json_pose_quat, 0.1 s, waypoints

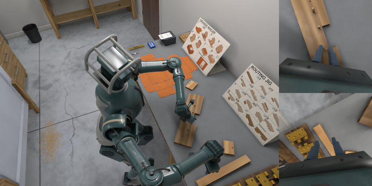R 471 -350 149, 0 0 -100, -15 99 0, 41. L 451 -5 55, 34 27 -90, 63 -78 1, 20. Base. Camera 227 -716 1176, -7 65 -76, 100 1 -8
{"right": {"position": [0.471, -0.350, 0.149], "rotation": [0.002, 0.077, -0.997, 0.002], "gripper": 0.041}, "left": {"position": [0.451, -0.005, 0.055], "rotation": [0.071, -0.919, -0.326, -0.212], "gripper": 0.020}, "base": [0.000, 0.000, 0.000]}

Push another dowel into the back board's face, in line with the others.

{"left": {"position": [0.446, 0.005, 0.056], "rotation": [0.042, -0.934, -0.331, -0.128]}, "base": [0.000, 0.000, 0.001]}
